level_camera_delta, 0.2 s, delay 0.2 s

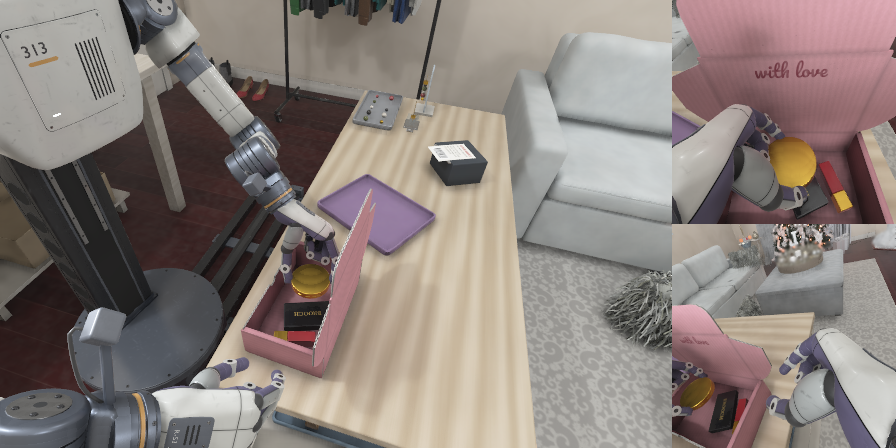R -69 458 223, 24 62 75, 95 0 -31, 18, tips 15 24 125, 15 70 126, 6 44 74, -10 40 66, -21 39 60. L -12 531 437, 2 85 -53, -100 0 -2, 42, tips 15 -8 124, 15 -85 126, 6 -45 63, -10 -42 56, -22 -42 51. Base. Camera 638, 4 68 74, 100 -6 0

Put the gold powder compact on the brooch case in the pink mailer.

R500500500500500500499t500501500i500500500m500500500r500500500l501500499 L497515493500501501485t501484499i501516499m500500501r500500500l501500500
